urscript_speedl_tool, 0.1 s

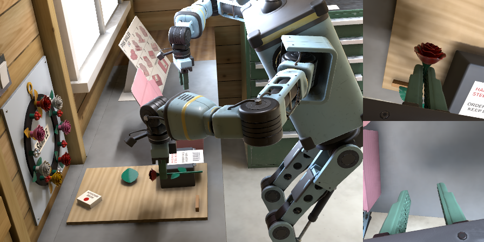R -54 799 1757, 0 100 0, -29 0 96, 40. L -119 801 1139, -1 100 1, -1 -1 100, 5. Base. Camera 920, -4 48 87, 100 8 0

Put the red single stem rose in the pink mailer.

speedl(in_tool([0.000, 0.000, 0.000, 0.00, 0.00, 0.00]), a=5) # right
rq_move(163) # right
speedl(in_tool([-0.055, 0.246, -0.007, 0.00, 0.01, 0.97]), a=5) # left
rq_move(255) # left
set_base([0.000, 0.000, 0.00])
